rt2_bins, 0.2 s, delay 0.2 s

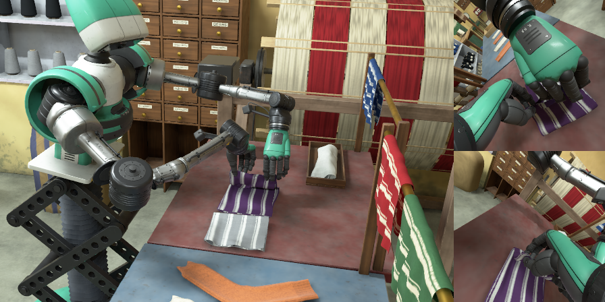R 466 35 879, 1 16 -99, 1 99 16, 0, tips 16 43 122, 21 57 125, 4 57 125, -13 53 122, -28 55 109. L 568 37 880, -1 13 -99, 0 99 13, 1, tips 16 -40 123, 21 -57 126, 4 -57 125, -13 -53 122, -27 -54 110. Base. Camera 662 -1303 1513, -15 91 -39, 98 18 3

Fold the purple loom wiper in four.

0 128 115 121 132 128 128 255 128 128 128 128 128 128 128 128 128 128 128 128 128 128 128 128 114 121 134 128 128 255 128 127 128 128 128 128 128 128 128 128 128 128 128 129 128 128 128 128
